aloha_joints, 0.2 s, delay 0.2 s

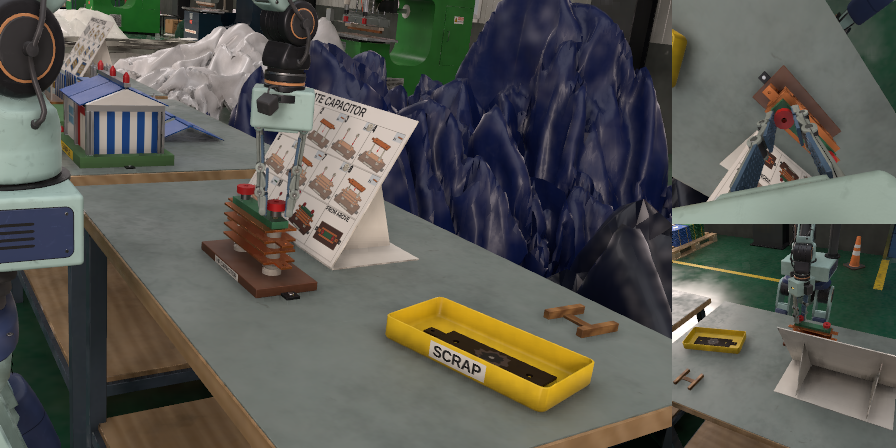R joints -28 29 -11 114 9 37 -51, 451 140 138, 0 0 -100, -88 47 0, 28. Torso joints 403. Base. Camera -69 -895 457, 50 82 -29, 86 -50 9
[-0.482, 0.515, -0.193, 1.987, 0.153, 0.652, -0.894, 0.20, 0.403, 0.000, 0.000, 0.000]

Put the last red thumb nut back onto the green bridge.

[-0.676, 0.545, -0.430, 1.991, 0.356, 0.669, -0.135, 0.00, 0.403, 0.000, 0.000, 0.000]
